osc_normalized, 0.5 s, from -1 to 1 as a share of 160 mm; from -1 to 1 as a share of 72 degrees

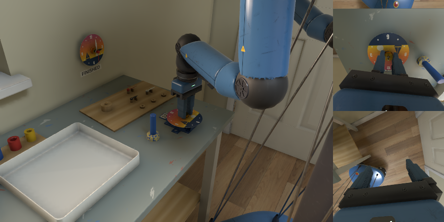R 545 -240 147, 16 5 -99, 43 -90 3, 94. L 308 223 49, -1 -1 -100, -42 91 0, 23. Base. Camera -411 560 544, 80 -30 -53, -34 -94 2

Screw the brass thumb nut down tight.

[0.000, 0.000, 0.000, 0.000, 0.000, 0.000, -1.00, 0.001, 0.000, -0.001, -0.002, -0.006, -0.780, 0.58, 0.000, 0.000, 0.000]
